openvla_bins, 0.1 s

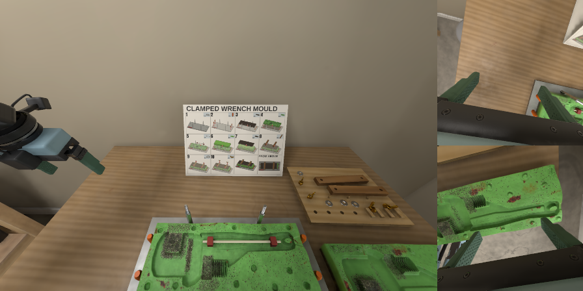R 550 265 271, 0 77 64, 100 0 0, 110. L -355 57 358, 0 61 79, 100 0 0, 110. Base. Head 0 40. Camera 514, 0 -77 -64

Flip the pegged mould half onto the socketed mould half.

129 129 128 128 128 128 255 128 128 128 128 128 128 255 128 128 128 128 128
